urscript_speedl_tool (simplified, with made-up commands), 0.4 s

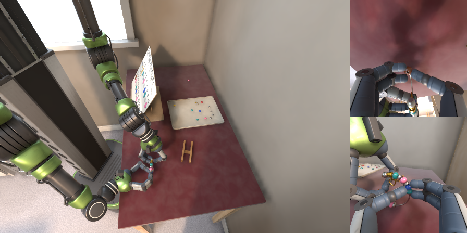R -78 668 249, 96 -1 28, 28 -16 -95, 5, tips 0 -11 128, 12 11 130, -12 11 131. L -84 697 310, 0 97 -26, 97 -6 -22, 6, tips 0 13 129, 12 -13 132, -12 -8 130. Base. Camera 732, 2 77 64, 100 -2 0

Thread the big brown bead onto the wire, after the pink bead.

right: speedl(in_tool([0.000, 0.000, 0.000, 0.00, 0.00, 0.00]), a=5)
right: rq_move(255)
right: set_thumb([0.000, 0.000, 0.000])
right: set_index([0.000, 0.000, 0.000])
right: set_middle([0.000, 0.000, 0.000])
left: speedl(in_tool([0.000, 0.000, 0.000, 0.00, 0.00, 0.00]), a=5)
left: rq_move(251)
left: set_thumb([0.000, 0.000, 0.000])
left: set_index([0.000, 0.000, 0.000])
left: set_middle([0.000, 0.000, 0.000])
set_base([0.000, 0.000, 0.000])
